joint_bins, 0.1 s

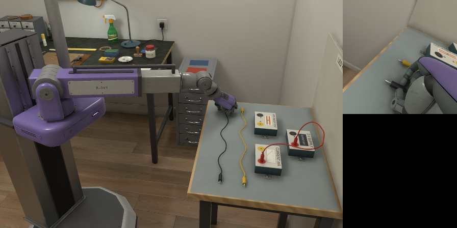R joints -38 86 142 3 -47 24, 617 485 -3, -13 28 -95, 95 32 -4, 0, tips 18 37 104, 19 58 103, 6 33 79, -8 29 72, -16 30 62. Torso joints 585. Base. Camera 1061 -757 800, -44 73 -53, 87 50 -3

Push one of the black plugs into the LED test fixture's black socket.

128 130 128 128 126 128 0 128 125 129 128 130 130 128 128 127 128 128 127 128 128 128 128 128 128 128
